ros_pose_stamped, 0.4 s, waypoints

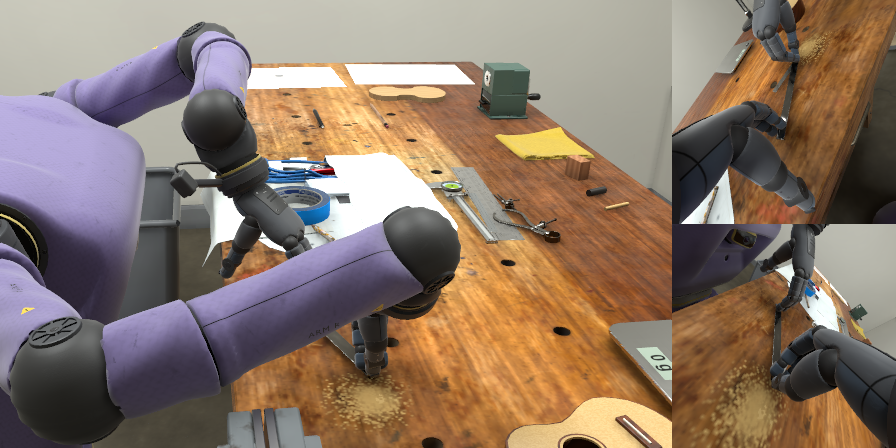R 542 -373 923, 1 2 -100, 5 100 2, 0, tips 17 34 105, 26 45 107, 7 45 107. L 447 -198 927, -13 6 -99, -87 46 15, 83, tips 17 11 104, 26 -92 107, 7 -92 107. Camera 375 -1072 1392, 16 90 -40, 99 -16 3
right_pose: {position: {x: 0.5416, y: -0.3726, z: 0.9225}, orientation: {x: 0.025, y: 1.000, z: 0.009, w: 0.006}}
right_gripper: {position: 0.0000}
right_thumb: {thumb_x: 0.0169, thumb_y: 0.0335, thumb_z: 0.1053}
right_index: {index_x: 0.0263, index_y: 0.0449, index_z: 0.1068}
right_middle: {middle_x: 0.0072, middle_y: 0.0449, middle_z: 0.1068}
left_pose: {position: {x: 0.4466, y: -0.1983, z: 0.9267}, orientation: {x: 0.515, y: -0.854, z: -0.062, w: 0.041}}
left_gripper: {position: 0.0826}
left_thumb: {thumb_x: 0.0168, thumb_y: 0.0109, thumb_z: 0.1042}
left_index: {index_x: 0.0263, index_y: -0.0918, index_z: 0.1067}
left_middle: {middle_x: 0.0072, middle_y: -0.0918, middle_z: 0.1067}

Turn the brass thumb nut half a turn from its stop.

right_pose: {position: {x: 0.5415, y: -0.3719, z: 0.9209}, orientation: {x: 0.025, y: 1.000, z: 0.005, w: 0.002}}
right_gripper: {position: 0.0150}
right_thumb: {thumb_x: 0.0168, thumb_y: 0.0205, thumb_z: 0.1056}
right_index: {index_x: 0.0263, index_y: 0.0594, index_z: 0.1066}
right_middle: {middle_x: 0.0072, middle_y: 0.0574, middle_z: 0.1066}
left_pose: {position: {x: 0.4451, y: -0.1970, z: 0.9204}, orientation: {x: 0.514, y: -0.853, z: -0.075, w: 0.044}}
left_thumb: {thumb_x: 0.0168, thumb_y: 0.0108, thumb_z: 0.1042}
left_index: {index_x: 0.0263, index_y: -0.0891, index_z: 0.1084}
left_middle: {middle_x: 0.0072, middle_y: -0.0918, middle_z: 0.1066}
